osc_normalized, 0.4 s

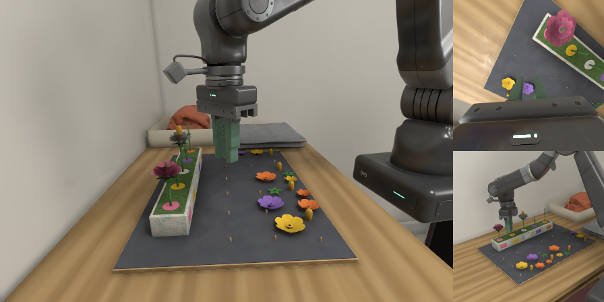R 612 107 160, 1 0 -100, 50 -87 0, 23. Camera 673 522 309, -14 -94 -33, -99 16 -3

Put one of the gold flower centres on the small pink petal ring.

[-0.543, 0.073, -0.236, -0.001, 0.004, 0.173, 0.59]
